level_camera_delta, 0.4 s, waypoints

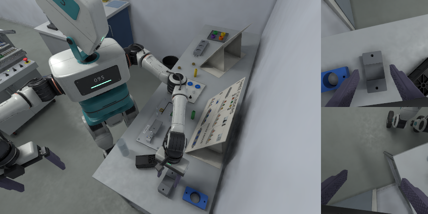R -446 605 187, 0 100 0, 85 0 53, 128. L 1 786 226, -13 97 -20, -85 0 52, 73. Base. Camera 872, -3 77 63, 100 4 0

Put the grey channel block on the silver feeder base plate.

L501550499500500500500 B500500500
